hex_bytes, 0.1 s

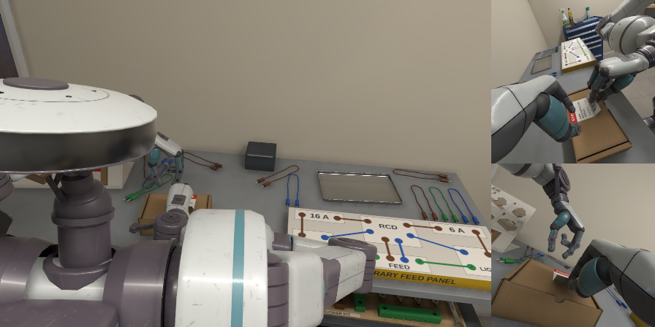R -180 751 950, -3 78 63, 15 -62 77, 0, tips 22 50 153, 25 66 155, 9 56 78. L -235 711 1031, -2 96 -27, -100 -3 -4, 13, tips 21 -34 153, 23 -82 155, 8 -54 93. Base. Camera 1711, 1 53 85, 100 -3 0

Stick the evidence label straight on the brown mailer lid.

8008008008148047F9FFF80080080080080080080080080082B771863800800800E2D800800800800800800800800800800800800
